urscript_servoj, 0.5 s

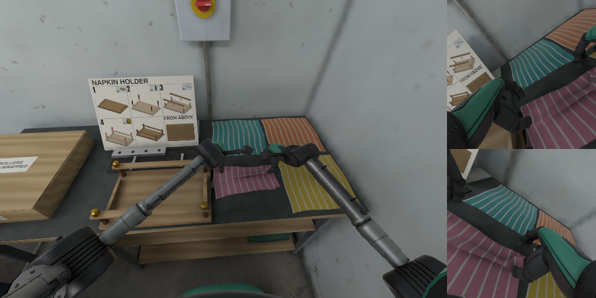R joints 15 29 -21 95 22 -56 25, 533 -216 33, 6 13 -99, 100 -1 6, 46, tips 15 16 124, 24 77 126, 6 77 125, -10 40 66, -21 39 60. L joints 34 10 -52 87 2 -70 56, 526 -28 63, 6 -11 -99, -100 0 -6, 45, tips 15 -17 124, 23 -77 125, 7 -77 125, -10 -40 66, -22 -39 59. Torso joints 336. Base. Head -4 44. Camera 100 -6 593, 69 -5 -73, -7 -100 0
servoj([0.2542, 0.5106, -0.3583, 1.6544, 0.3903, -0.9735, 0.4417]) # right
rq_move(133) # right
set_thumb([0.015, 0.016, 0.124]) # right
set_index([0.024, 0.077, 0.126]) # right
set_middle([0.006, 0.077, 0.125]) # right
set_ring([-0.010, 0.040, 0.066]) # right
set_little([-0.021, 0.039, 0.060]) # right
servoj([0.5956, 0.1810, -0.9041, 1.5220, 0.0403, -1.2185, 0.9702]) # left
rq_move(136) # left
set_thumb([0.015, -0.017, 0.124]) # left
set_index([0.023, -0.077, 0.125]) # left
set_middle([0.007, -0.077, 0.125]) # left
set_ring([-0.010, -0.040, 0.066]) # left
set_little([-0.022, -0.039, 0.059]) # left
set_torso([0.336])
set_base([0.000, 0.000, 0.0000])
set_head([-0.0695, 0.7684])

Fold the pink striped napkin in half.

servoj([0.2696, 0.5030, -0.3629, 1.6343, 0.3915, -0.9697, 0.4359]) # right
set_ring([-0.010, 0.041, 0.065]) # right
set_little([-0.021, 0.040, 0.060]) # right
servoj([0.6041, 0.1730, -0.9017, 1.4971, 0.0430, -1.2052, 0.9657]) # left
set_thumb([0.015, -0.016, 0.125]) # left
set_index([0.024, -0.077, 0.125]) # left
set_middle([0.006, -0.077, 0.125]) # left
set_little([-0.021, -0.039, 0.059]) # left
set_base([0.000, 0.000, 0.0001])
